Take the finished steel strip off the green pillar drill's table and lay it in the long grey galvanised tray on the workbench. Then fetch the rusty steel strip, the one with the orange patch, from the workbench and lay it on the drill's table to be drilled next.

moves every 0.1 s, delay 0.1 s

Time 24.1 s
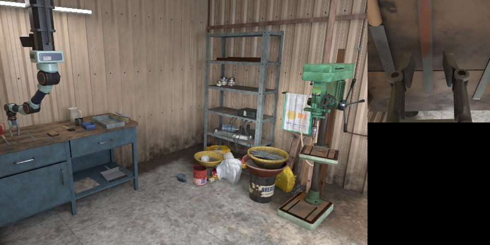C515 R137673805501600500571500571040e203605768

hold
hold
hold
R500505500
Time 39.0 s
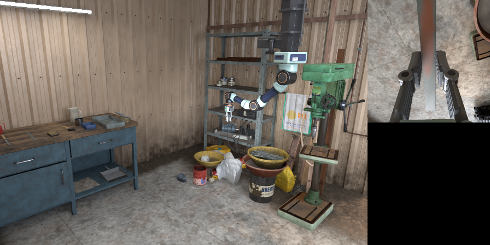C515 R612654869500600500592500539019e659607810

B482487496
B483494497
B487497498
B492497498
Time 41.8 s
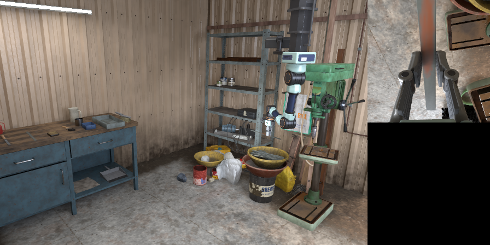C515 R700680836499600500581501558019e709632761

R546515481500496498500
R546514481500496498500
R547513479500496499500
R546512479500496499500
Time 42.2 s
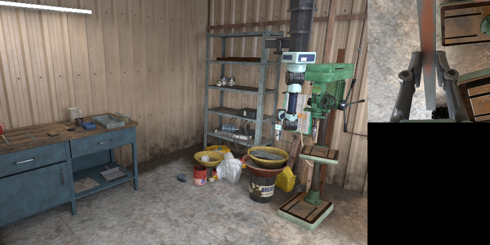C515 R720686828499600500577500564019e709633752

R547513478500496499500
R548512477500496499500
R547511477499496498500
R547510476499495498500
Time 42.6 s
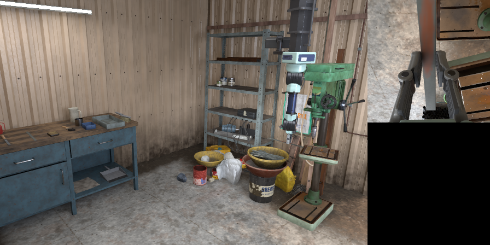C515 R740692818498600501572501569019e706632749

R546510475500495499500
R546509475500496499500
R547508474499496498500
R546507473499496498500
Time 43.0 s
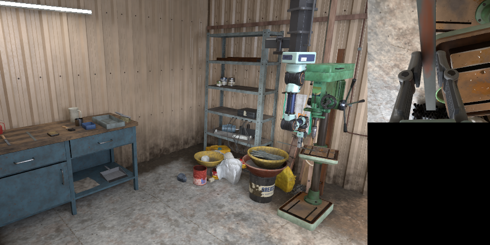C515 R760696807499600501567500574019e707633753

R546507472500495499500
R545507472500495499500
R543506473499496499500
R542505473499496499500
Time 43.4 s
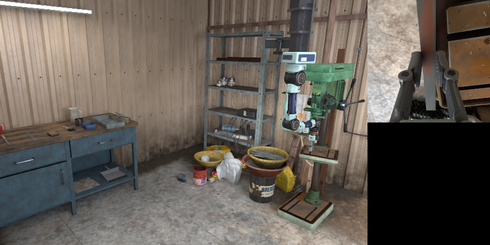C515 R780700795499600501562499579019e713633758

R536503477499497499500
R526502484499498500500
R514501492
hold
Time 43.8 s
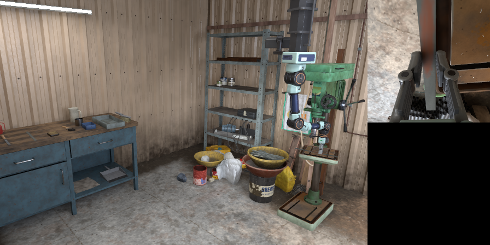C515 R794702785499600500558500582019e723631760

hold
hold
hold
hold
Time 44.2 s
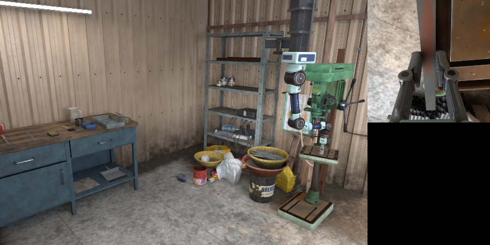C515 R796702784500600500558500582019e724631760

R506502508
R513506516
R520508524
R523509528500499499500
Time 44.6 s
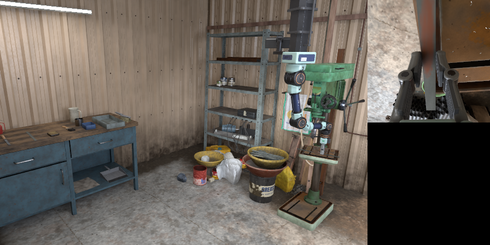C515 R799704789500600500558501582019e728630762

R524507530501499499500
R522506530
R519505526
R514505520
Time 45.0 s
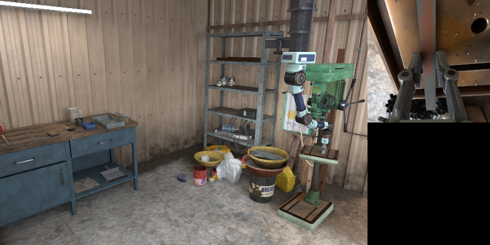C515 R809708802500600500557500582019e742625770

R508507511
R503507504
R500505500
hold
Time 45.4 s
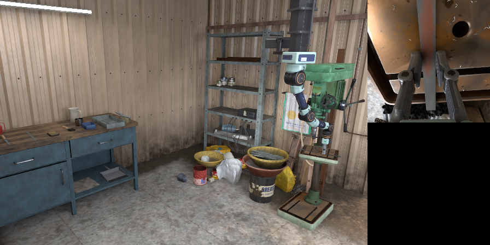C515 R812711806500600500557500582020e750621775

hold
R500501500500500500520
hold
hold
hold
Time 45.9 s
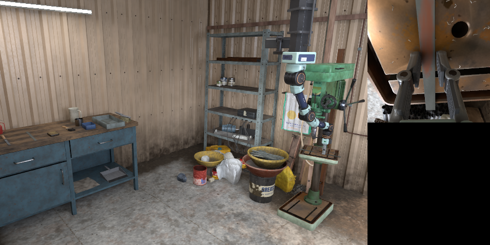C515 R813711807500600500557500582026e750620776

hold
R500500500
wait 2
R500498500
R500494500
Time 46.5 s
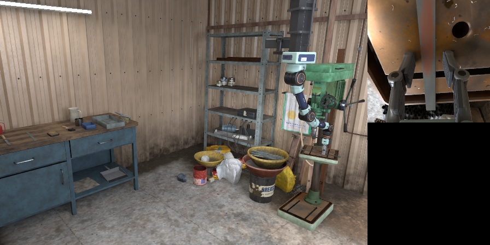C515 R812711806500600500557500582040e750620776

R499490499
R494492491
R487496482
R479497471
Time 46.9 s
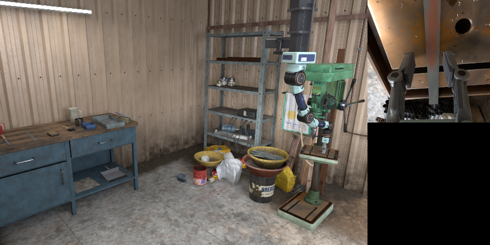C515 R811707804500600500557500582040e747623773

R474493463
R471488459
R471484459
R472481461
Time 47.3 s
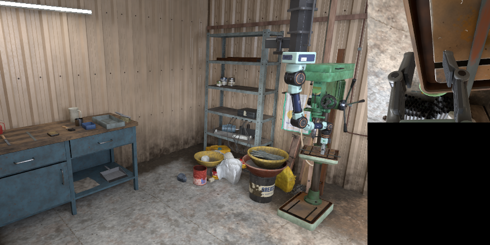C515 R799703788501600501557499582040e730630763

R474479463
R479482470
R485487479
R493494489
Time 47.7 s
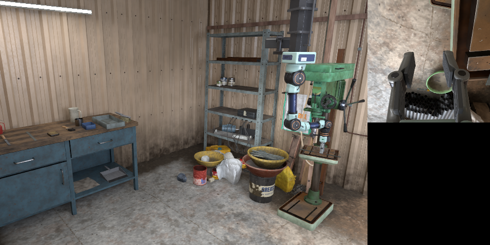C515 R789694773501600501557499582040e715632757

R498498496
hold
hold
hold
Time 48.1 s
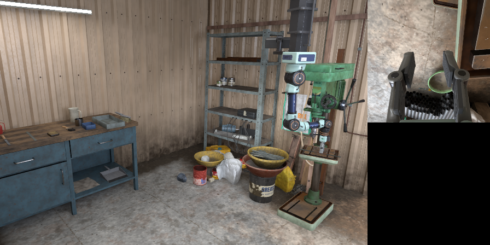C515 R788693772500600500557500582040e713633756

hold
hold
hold
hold
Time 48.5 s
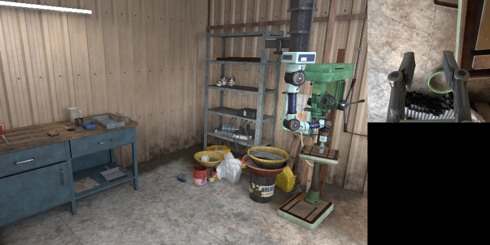C515 R788693772500600500557500582040e713633756

hold
hold
hold
hold
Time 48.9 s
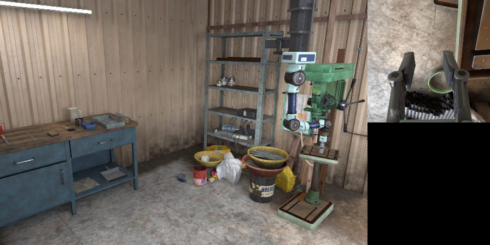C515 R788693772500600500557500582040e713633756

done
